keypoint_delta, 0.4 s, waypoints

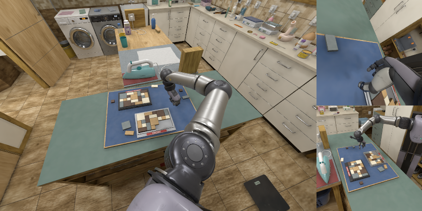R 102 576 471, -10 99 9, 68 14 -72, 22, tips 12 15 104, 12 63 105, 6 36 62, -8 34 55. Base. Head -57 52. Camera 636, 0 79 61, 100 0 0

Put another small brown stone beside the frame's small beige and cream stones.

R552501641501507450536497507t500500500i500500500m500500499r500500500 B500500500
